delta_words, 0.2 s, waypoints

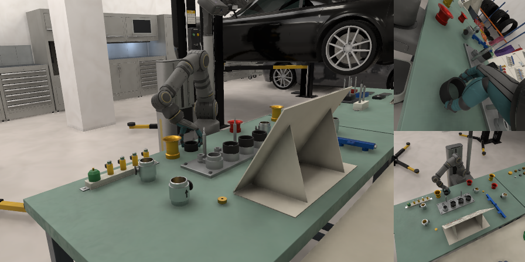R -39 394 1185, 0 100 0, 99 0 10, 51, tips 13 7 105, 18 71 106, 3 71 106. Base. Camera 419, -1 28 96, 100 4 0

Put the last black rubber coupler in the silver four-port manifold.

R right 3 up 8 near 1 cw 1 close 16t500509499i500493499m500495499 B500500500
